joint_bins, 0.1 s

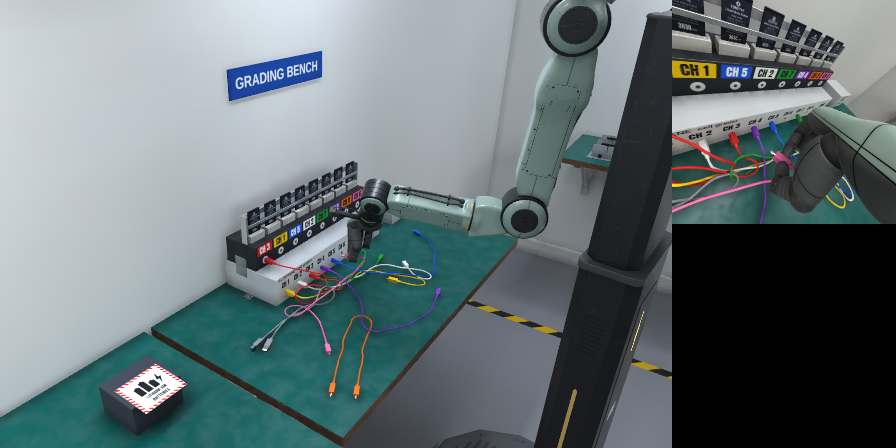R joints -26 -2 97 -29 -81 78, 516 117 104, 4 15 -99, 66 -74 -9, 1, tips 25 41 128, 25 66 130, 8 55 75, -13 52 67. Torso joints 838. Base. Camera -300 1133 860, 58 -68 -45, -75 -66 2

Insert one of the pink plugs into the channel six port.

133 134 118 126 121 146 0 128 128 128 128 128 128 128 128 128 128 128 128 128 128 128 128
